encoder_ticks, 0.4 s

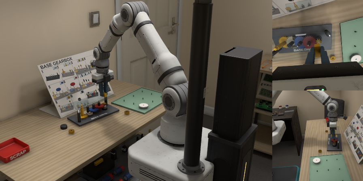R joints 17 42 92 0 47 -8, 623 -172 870, -1 0 -100, -15 -99 0, 15. Torso joints 480. Base. Camera -466 941 1511, 57 -73 -37, -79 -61 0
2240,2526,3091,2046,2579,1954,15,480,0,0,2048

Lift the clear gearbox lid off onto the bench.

2221,2444,3182,2048,2570,1972,0,480,0,0,2048
